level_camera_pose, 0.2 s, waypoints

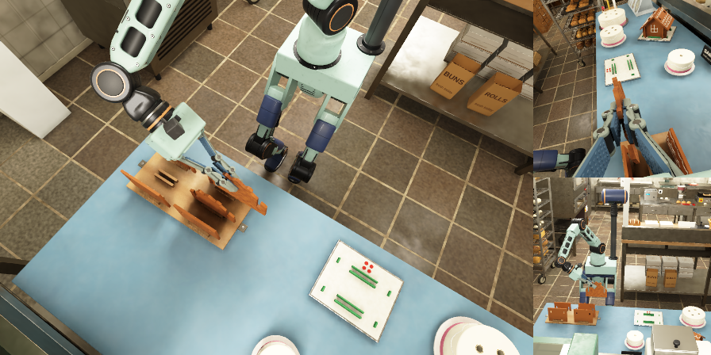R -48 559 224, 68 60 -42, -52 0 -85, 6. Base. Camera 819, 5 92 39, 100 -5 0
R488640306568560458448500415006 B500500500

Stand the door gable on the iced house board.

R488640306568560458448500415000 B499530500
